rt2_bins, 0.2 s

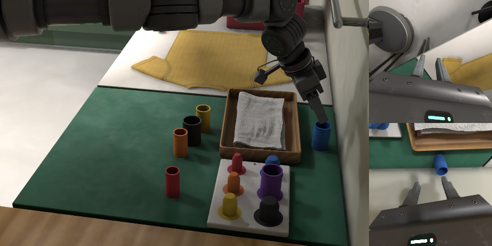R 757 -473 127, 41 -21 -89, 41 91 -2, 54. L 470 231 182, 0 0 -100, 98 17 0, 27. Camera 27 -1213 716, 39 75 -53, 88 -47 -1

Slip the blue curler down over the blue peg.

0 149 137 108 126 116 115 130 128 128 128 128 128 128 192
